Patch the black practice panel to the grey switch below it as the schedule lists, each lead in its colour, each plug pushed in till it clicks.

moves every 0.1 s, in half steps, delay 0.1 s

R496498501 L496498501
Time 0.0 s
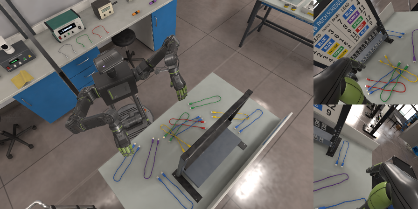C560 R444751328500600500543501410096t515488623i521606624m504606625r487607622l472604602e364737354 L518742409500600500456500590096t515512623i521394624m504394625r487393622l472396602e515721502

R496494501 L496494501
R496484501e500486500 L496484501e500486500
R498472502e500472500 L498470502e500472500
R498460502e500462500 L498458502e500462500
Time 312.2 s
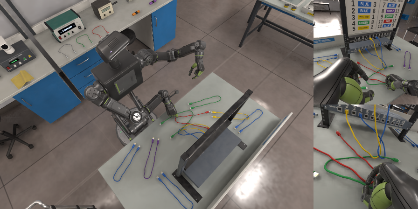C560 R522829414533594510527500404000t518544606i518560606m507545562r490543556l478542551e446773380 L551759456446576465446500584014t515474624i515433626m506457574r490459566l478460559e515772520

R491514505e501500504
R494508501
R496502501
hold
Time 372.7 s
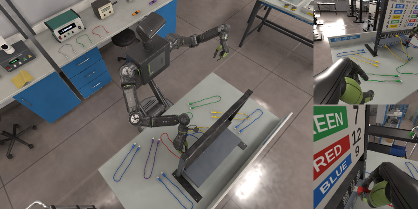C560 R530780320537583458430496429001t512536624i518558626m507545562r489543556l478542551e455751366 L602759497447576464444501583014t515473624i515433626m506457574r490459566l478460559e565773561

hold
R500498500e500492498
R495498503
R493498503
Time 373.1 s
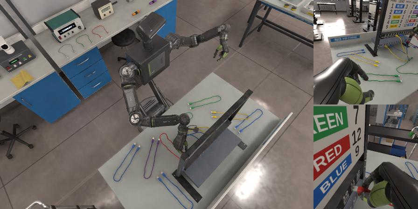C560 R530780320537583458430496429001t513536624i516558626m507545562r489543556l478542551e454750365 L602759497447576464444500583014t515473624i515433626m506457574r490459566l478460559e565773561

R493498505
Rt504518494i503482493
Rt503512497i502487496
R496496501
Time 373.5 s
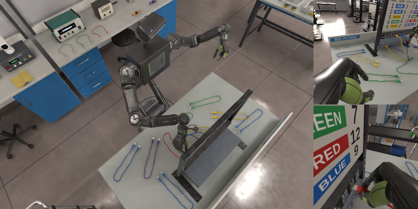C560 R530780321538583458430496429002t515535625i516558626m507545562r489543556l478542551e454750365 L603759497447576464444500583014t515473624i515433626m506457574r490459566l478460559e565773561

Rt502513496
Rt501513496
hold
hold
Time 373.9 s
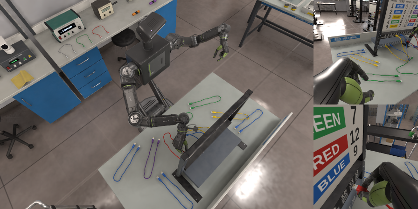C560 R529780321538583458430496429002t516535625i516559626m507545562r489543556l478542551e454750365 L602759497447576464444500583014t515473624i515433626m506457574r490459566l478460559e565773561

hold
hold
hold
hold
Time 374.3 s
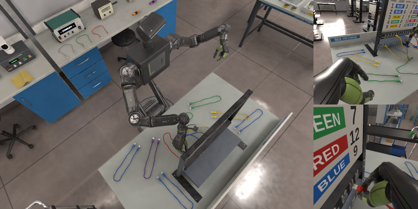C560 R529780321538583458430496429002t516535625i516559626m507545562r489543556l478542551e454750365 L602759497447576464444500583014t515473624i515433626m506457574r490459566l478460559e565773561

hold
R498498500504500503500
R498496498505500505500
R498496498505500505500
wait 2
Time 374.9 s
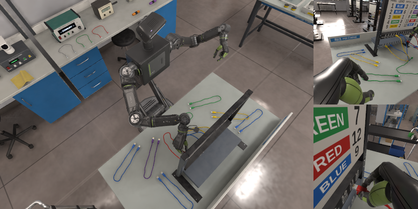C560 R530780321535585461430496429002t516535625i516559626m507545562r489543556l478542551e455749365 L602759497447576464444500583014t515473624i515433626m506457574r490459566l478460559e565773561

Rt500513496
hold
hold
hold
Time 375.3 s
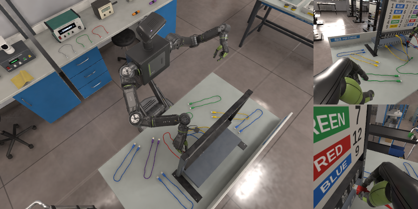C560 R530780321535585461430496429002t515535625i516559626m507545562r489543556l478542551e455749365 L602759497447576464444500583014t515473624i515433626m506457574r490459566l478460559e565773561

hold
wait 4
R500498498
R503498496
R505498497
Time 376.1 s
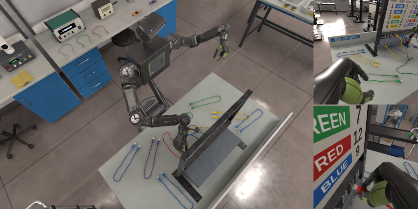C560 R530780320535585461430496429002t515535625i516559626m507545562r489543556l478542551e456749365 L602759497447576464444500583014t515473624i515433626m506457574r490459566l478460559e565773561

R503498496
R501498496500500500500
hold
Rt501515495i503483494
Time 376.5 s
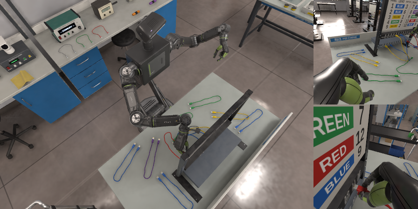C560 R531780320535585461430496429002t515535625i516559627m507545562r489543556l478542551e456749366 L602759497447576464444500583014t515474624i515433626m506457574r490459566l478460559e565773561

Rt501517494i503481493
Rt502519493i504479492
Rt502521492i504477490
Rt503523491i505475489
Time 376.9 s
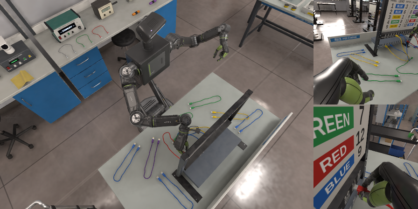C560 R530780320535585461430496429001t515536625i518559627m507545562r489543556l478542551e456749366 L602759497447576464444500583014t515473624i515433626m506457574r490459566l478460559e565773561

Rt502523491i502473488
Ri501474488
Rt502521492i504476490
Rt503522491i504475489
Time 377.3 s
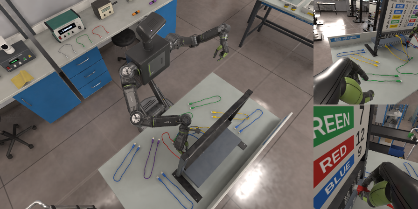C560 R531780320535585461430496429001t514536625i517559627m507545562r489543556l478542551e456749366 L602759497447576464444500583014t515473624i515433626m506457574r490459566l478460559e565773561

Rt503523491i504474489
R500498500
R502498498t503521492i505476490
R505498497t503523491i505474489
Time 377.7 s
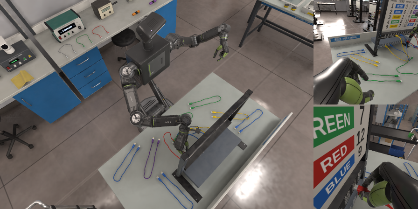C560 R531780320535585461430496429001t514536625i515559626m507545562r489543556l478542551e457749366 L602759497447576464444500583014t515473624i515433626m506457574r490459566l478460559e565773561

R505498497
R505498497
hold
hold
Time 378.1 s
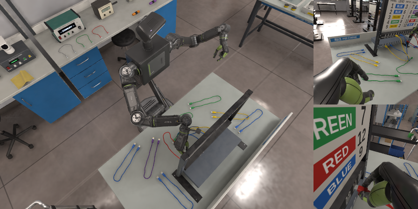C560 R531780319534585461430496429001t514536624i515559626m507545562r489543556l478542551e457749366 L602759497447576464444500583014t515473624i515433626m506457574r490459566l478460559e565773561

R509500497t505527489i506470486
R512500498t505532485i507465481
R514498498t505533484i507464480
R516498498
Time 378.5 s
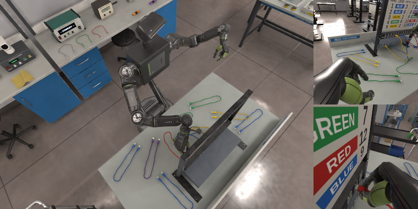C560 R532780319534585460429496429000t514537624i515559626m507545562r489543556l478542551e459749366 L602759497447576464444501583014t515473624i515433626m506457574r490459566l478460559e565773561

R521500495i507464481
R523500493
R526500492
R524502491
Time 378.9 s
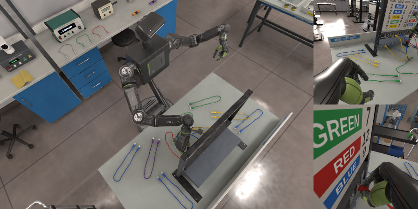C560 R534780318533585460429495430000t513538624i515561627m507545562r489543556l478542551e462748367 L602759497447576464444501583014t515473624i515433626m506457574r490459566l478460559e565773561

R521502495
R521502495
hold
hold
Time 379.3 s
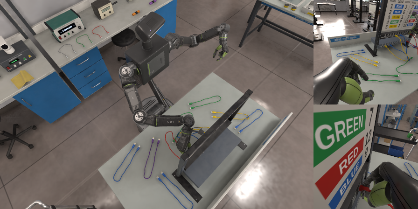C560 R534780318533585460428495430000t511539623i515561627m507545562r489543556l478542551e462748367 L602759498447576464444501583014t515473624i515433626m506457574r490459566l478460559e565773561

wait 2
R512502498
R504502499
R498502500
R494500501
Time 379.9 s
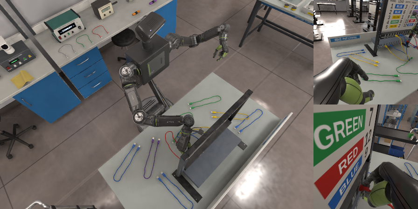C560 R534780318534585460429495430000t512539623i515561627m507545562r489543556l478542551e461749367 L602759498447576464444501583014t515473624i515433626m506457574r490459566l478460559e565773561

R494500499
R496500499
hold
hold
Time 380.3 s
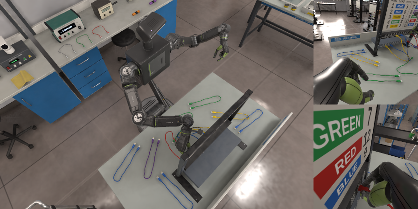C560 R533780318535585460430496429000t513538624i516560627m507545562r489543556l478542551e459749366 L603759497447576464444500583014t515473624i515433626m506457574r490459566l478460559e565773561

R498500498
R501500496t503525489i505471487
Rt501509497i501490497
Rt500499500i500501500
Rt501497500i500503500
